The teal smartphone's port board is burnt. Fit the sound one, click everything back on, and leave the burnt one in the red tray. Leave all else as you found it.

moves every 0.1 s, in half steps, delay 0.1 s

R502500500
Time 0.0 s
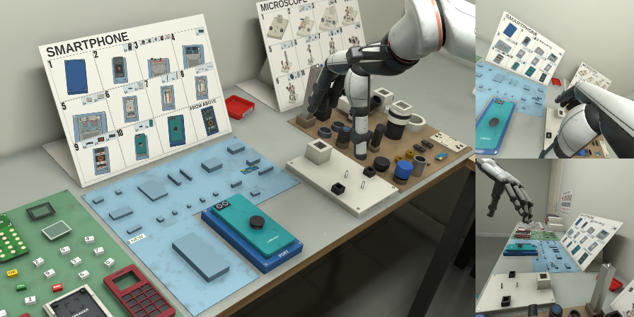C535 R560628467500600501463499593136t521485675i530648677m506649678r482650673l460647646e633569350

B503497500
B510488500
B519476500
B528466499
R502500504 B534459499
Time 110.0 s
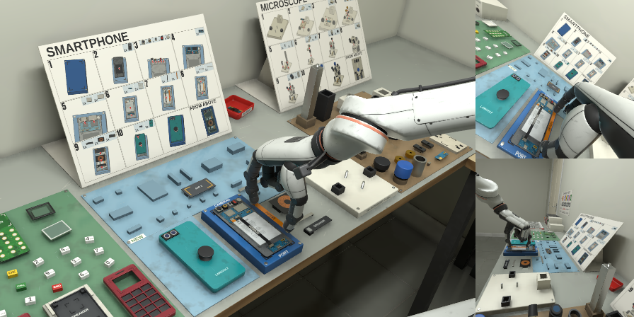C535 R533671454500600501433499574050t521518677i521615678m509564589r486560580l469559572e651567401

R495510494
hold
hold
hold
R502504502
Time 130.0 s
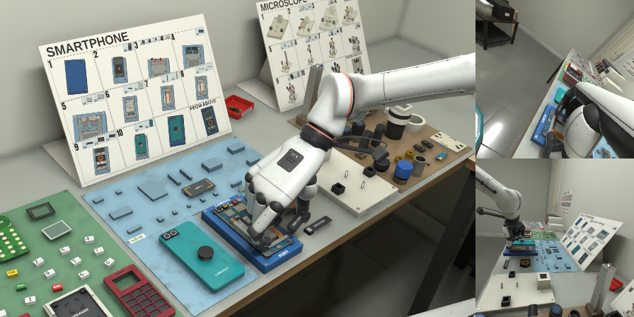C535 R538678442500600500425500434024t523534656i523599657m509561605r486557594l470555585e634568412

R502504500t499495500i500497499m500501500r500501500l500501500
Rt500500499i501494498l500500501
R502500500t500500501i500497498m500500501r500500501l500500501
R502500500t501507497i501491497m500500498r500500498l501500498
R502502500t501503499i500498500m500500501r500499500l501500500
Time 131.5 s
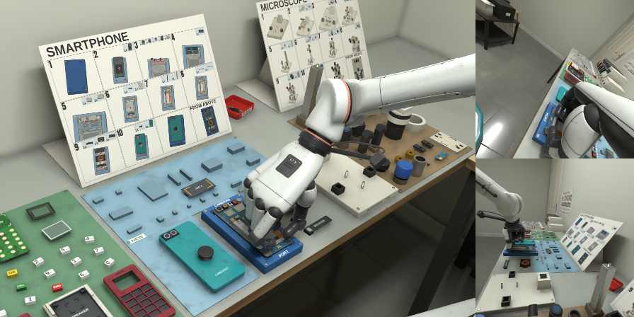C535 R538681442500600500425500434011t525543653i525590655m509561605r486557594l470555585e632569413

R502492502i498506504
R502490502t499495502i498507503
R502488500t499496500i498507501
R502486500t500500499i500502500
R502488500t500496499i500502498
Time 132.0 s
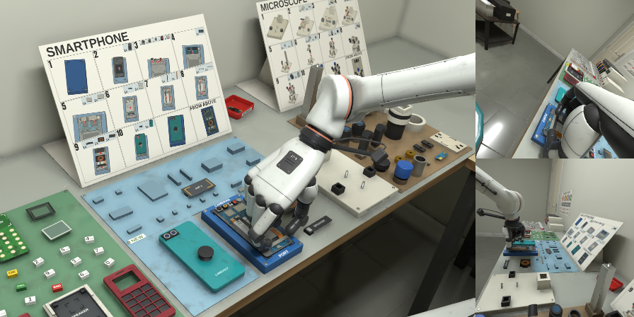C535 R538679442500600501425500434022t524537656i523599659m509561605r486557594l470555585e633569412

R502492500
R502496500t499497499i500501498
Ri500500499
hold
hold
R497490512t499495505i499504505
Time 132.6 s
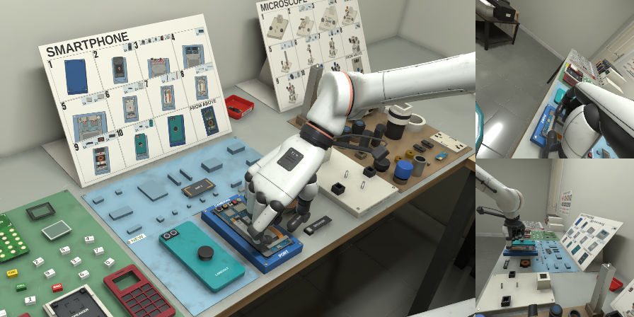C535 R538678442500600500425500434025t523534654i523600656m509561605r486557594l470555585e634568412

R495484529t497492511i499505509
R489482549t498493510i498506509
R485484566
R480486581500498500500
R477490591t500501500
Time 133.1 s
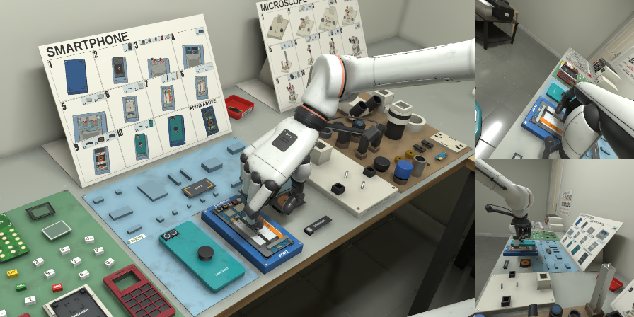C535 R535674454500600500425500433037t521526666i521607667m509561605r486557594l470555585e630570416

R478496595t500499500
R478500595t500499500
R479506591
R479514591
R482526578
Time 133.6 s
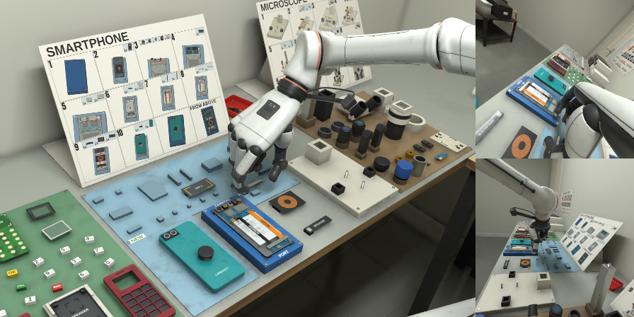C535 R529674480500600500426500433037t521525666i521607667m509561605r486557594l470555585e618577432

R486534560
R494534537
R498528516
R500514502
R502504498502500502500
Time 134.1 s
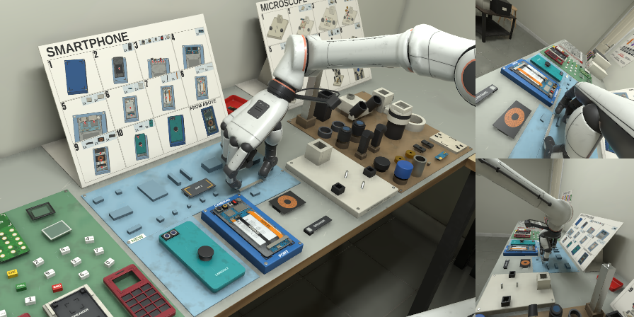C535 R526683492500600500426500433037t521525666i521607667m509561605r486557594l470555585e611584443

hold
hold
hold
R504502500
R504506500
R502508500t501502496i501498497
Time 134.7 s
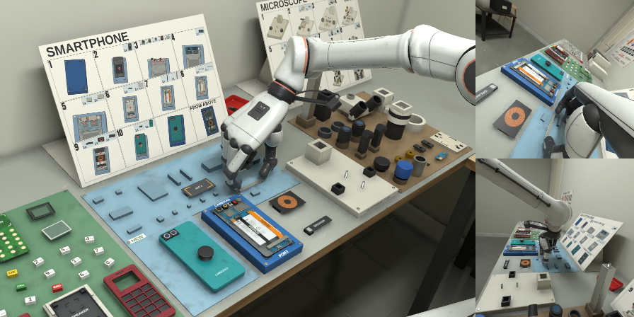C535 R526683491500600501426500433037t521525666i521607667m509561605r486557594l470555585e611584443

R502506500t500504499i500497499m500500499r500500499l500500499
R502504500t500502497i500499497m500501500r499500500l501500500
R504502500t500503500i500498500m500500499r500500499l500500499
Rt501505499i501495499m500500496r500500496l500501497
Rt501505499i501495499l501500496
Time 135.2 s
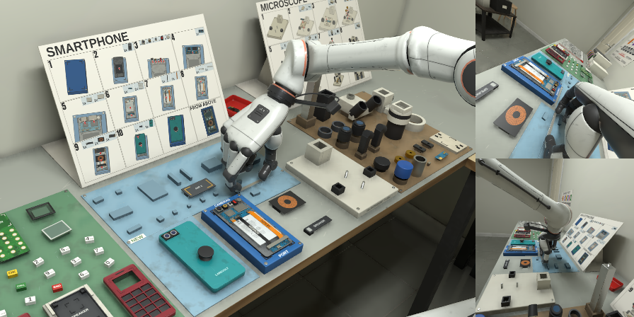C535 R526685492500600501426500433035t521527663i522606664m509562605r486557593l470555584e611585444

Rm500500495r500500496l501501496
R502500500m500500495r500500496l501501496
R502496498t500504499r500500496
R502492498m500500496r500501496l500501497
R502488500m500500496r500501496l500501497
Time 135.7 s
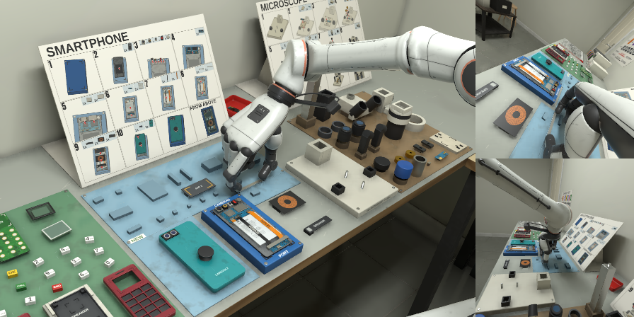C535 R526685492500600501426500433034t522528663i522605664m509562597r486557587l470557578e611585444

R502484500
R504482498m500501497r499502498l500501498
R501472492
R498462480
R493456454r500501499
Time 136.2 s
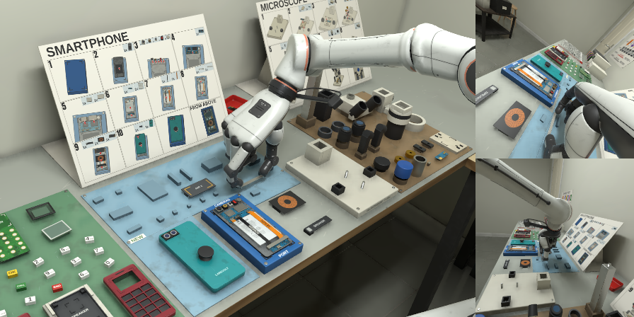C535 R526681491500600501426500433034t522528662i522605664m509563592r486559582l469559575e612583442

R490460429
R486468409
R483480399
R484496407
R488510421500502500500
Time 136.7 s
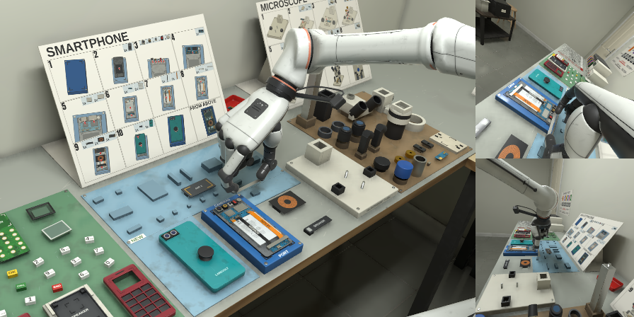C535 R522672472500600501426501433034t521528662i522604664m509563592r486560582l469559574e616576430

R495518450
R499518472498500502500
R501512490
hold
R502500500
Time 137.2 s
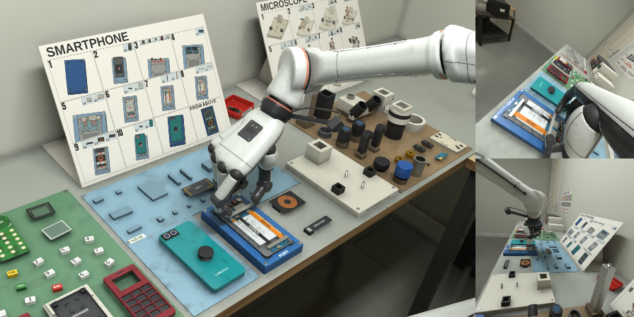C535 R520676459500600501425501434034t522529662i522604664m509563592r486560582l469559574e618574425

hold
hold
R502504502
R502508502500502500500
R502510502
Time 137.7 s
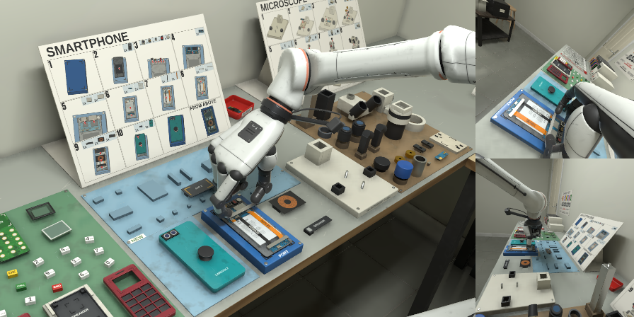C535 R520676459500600501425500434034t522529662i522604664m509563592r486560582l469559574e617574425

R502506500
R502504500
R502502498
R502504500
R502506500
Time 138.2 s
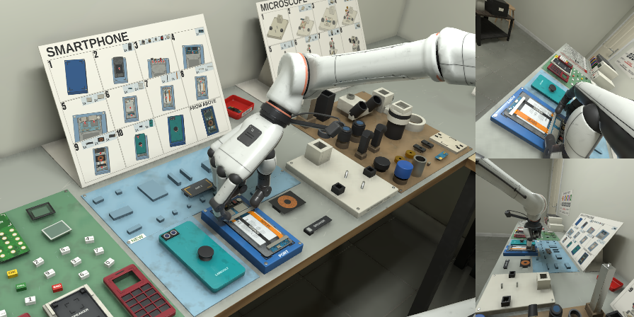C535 R520679460500600501425500434033t522529662i522605664m509563592r486560582l469559574e617575426

R502508500
R502512500
R502514500
R504516500
hold
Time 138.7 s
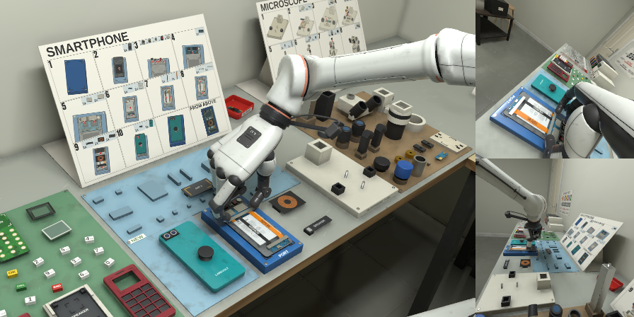C535 R520679459499600501425500434034t522528662i522604663m509563592r486560582l469559574e616575426

hold
R504508500
R504502500
R504498500
R504494500
R502494500t501504499i500496499
R502494500
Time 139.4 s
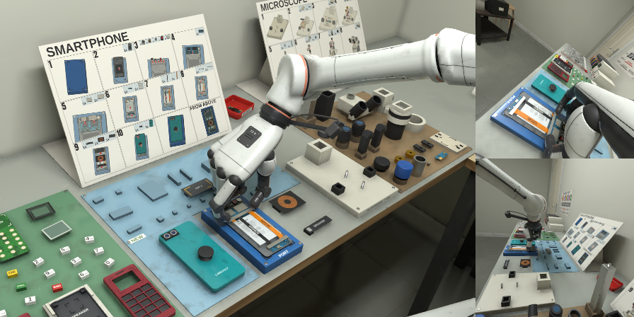C535 R520679460500600501425500434034t521529662i522605664m509563592r486560582l469559574e617575426

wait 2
Rt500502499i500498499
R502496500t499500500i500499500
Rt500499502i500501502
Rt500498504i500502504
Rt500498504m500500501r500500501l500500501
Rm500499506r500500504l500498505
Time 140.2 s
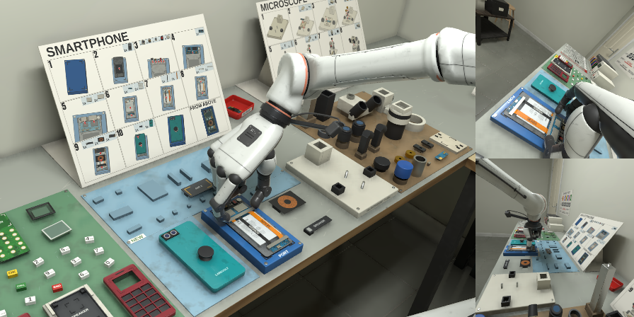C535 R520679460500600501425500434037t522527665i522607667m509563592r486560582l469559574e617575426

Rt500499501m500499507r500500504
R502498500r500499503l501498503
R502492500r500499502l501500501
R502484500r500499502l501500501
R512478499m500500502r500499503l500500502
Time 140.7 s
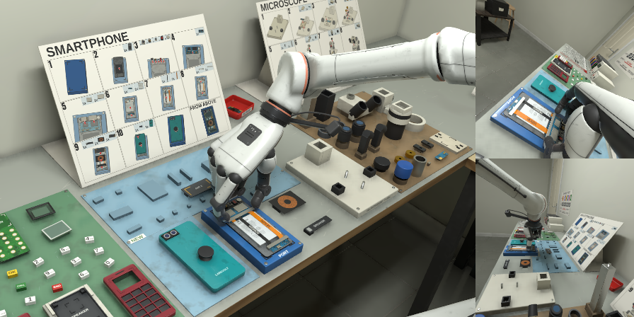C535 R520678460500600501425500434037t522526667i522607668m509562599r486558587l469557579e617575426

R528480501m500500504r500499504l500500502
R549484505m500500505r500499504l500500502
R569488507500498500500m500500504l500500502
R583492507r500500503l500500502
R589500509
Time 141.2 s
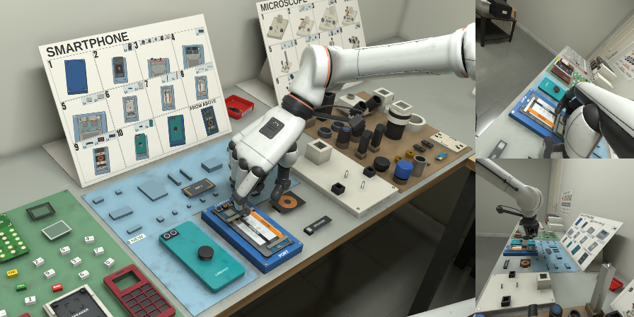C535 R532673461499600501425500434037t522526667i522607668m509562604r486557592l469556582e624572422

R592506510m500500501l501499501
R594512510498498498500l501499501
R585520509l501499501
R573528506500498496500
R553532505
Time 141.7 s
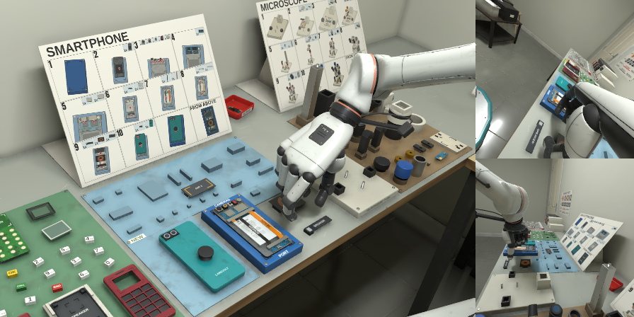C535 R555677463498600501426499433037t522525667i522607668m509562605r486557594l470555584e635569416

R530530503
R514524503
hold
hold
hold
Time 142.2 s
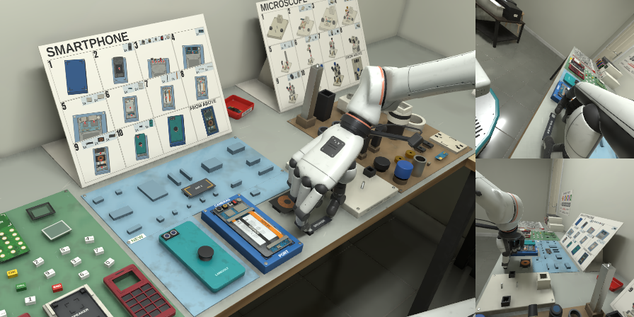C535 R561683464499600501426500433037t522525667i522607668m509562606r486557594l470555584e636569416

R502500500
R502504500500498500500
R504508500
R502508500t500502496i500499496
R502508500t500503500i500497500m500500499r500500499l500500499
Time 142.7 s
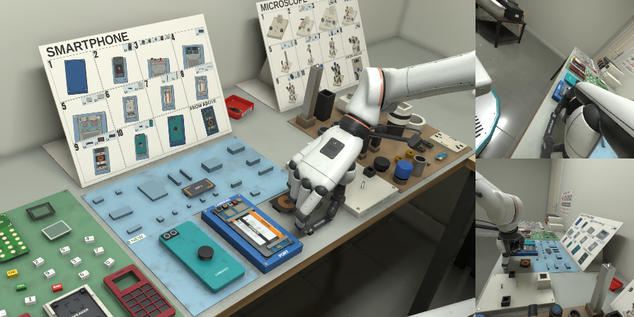C535 R561684464500600501427500432037t522526667i522607668m509562606r486557594l470555584e635569417

R502506500t500501497i500499498m500501500r499500500l500500501
R502504500t500500499i500500499m500501500
Rt500500499i500501500l500500501
Rt500503501i500497501m500499498r500500498l501500498
Rt500504501i500496501m500499495r500500496l501501496
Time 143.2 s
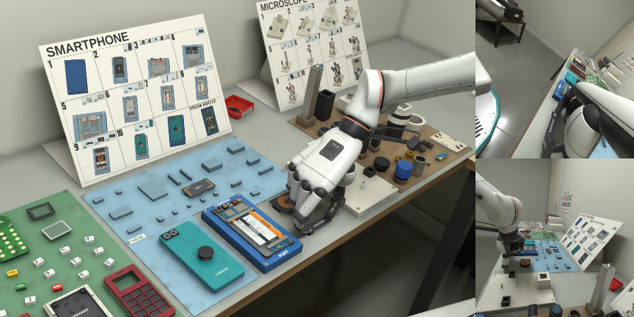C535 R561685464500600501427500432036t522527664i522606665m509563605r485557594l469555585e635569417

Rt500505499i500495499r500500496
Rm500500495r500500496l501501496
R502502500m500500496r500500496l501501497
R502498500m500500496r500501496l501501497
R502494500m500500496r500501496l500501497
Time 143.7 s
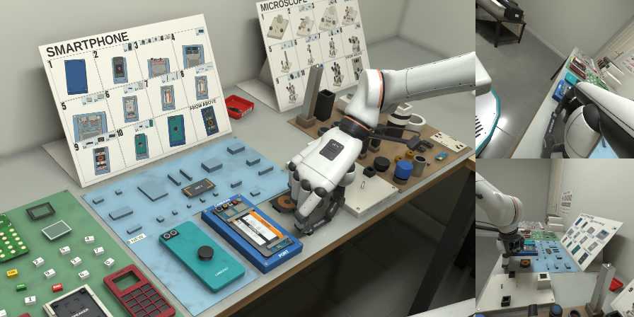C535 R561685464500600501427500432034t521528664i521605665m509562598r486557588l470557579e635569417

R502488500m500500496r500501496l500501497
R502486500
R500484498m500501497r500501497l500501498
R493476493
R484466484
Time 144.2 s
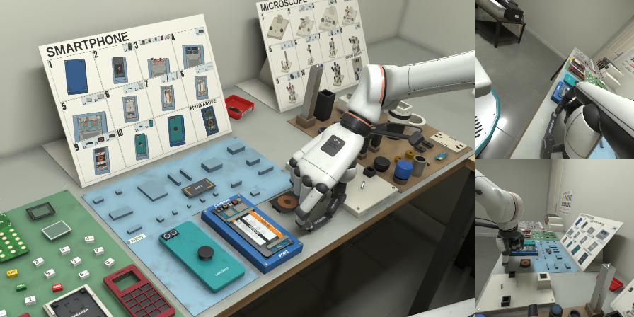C535 R561682463500600501427500432035t521528664i521605665m509562592r486558583l469559575e636569416

R468462465500502500500r500502499
R450464447
R437470434
R432478429
R437490432
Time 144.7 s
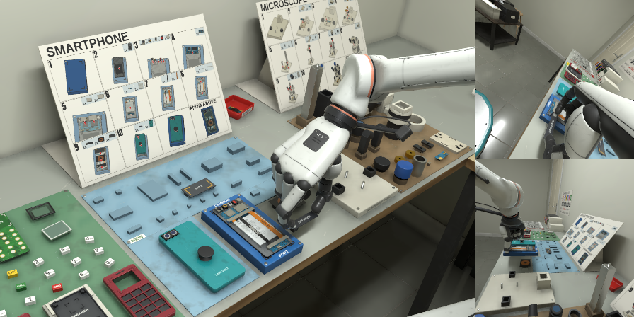C535 R548673451501600501426501433035t521528664i521605665m509563592r486560581l469559574e638568411

R448500445498502502500
R466512463
R484518480
R495512490
R500504498
